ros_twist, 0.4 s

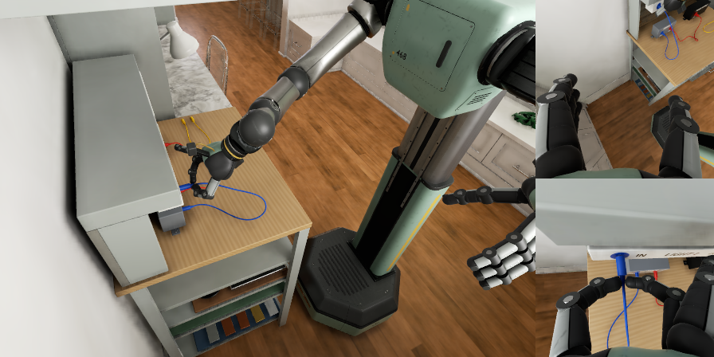R 724 -20 226, 63 -24 -74, -4 -96 27, 4, tips 0 -13 129, 23 103 129, 0 8 131, -23 102 129. L 386 404 414, 65 -34 -68, -56 -82 -13, 126, tips 0 76 145, 23 -74 147, 0 -74 147, -23 -74 147. Base. Camera 788 517 783, -32 -63 -71, -91 41 5

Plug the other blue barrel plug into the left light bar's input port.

right_twist: {linear: {x: 0.013, y: 0.001, z: 0.003}, angular: {x: 0.00, y: 0.00, z: 0.00}}
right_gripper: {position: 0.000}
right_thumb: {thumb_x: 0.000, thumb_y: 0.027, thumb_z: -0.017}
right_index: {index_x: 0.000, index_y: -0.008, index_z: 0.006}
right_middle: {middle_x: 0.000, middle_y: -0.037, middle_z: -0.028}
right_ring: {ring_x: 0.000, ring_y: -0.010, ring_z: 0.008}
left_twist: {linear: {x: -0.001, y: 0.000, z: 0.000}, angular: {x: 0.00, y: 0.00, z: 0.00}}
left_gripper: {position: 0.126}
left_thumb: {thumb_x: 0.000, thumb_y: 0.000, thumb_z: 0.000}
left_index: {index_x: 0.000, index_y: 0.000, index_z: 0.000}
left_middle: {middle_x: 0.000, middle_y: 0.000, middle_z: 0.000}
left_ring: {ring_x: 0.000, ring_y: 0.000, ring_z: 0.000}
cmd_vel: {linear: {x: 0.000, y: 0.000}, angular: {z: 0.000}}
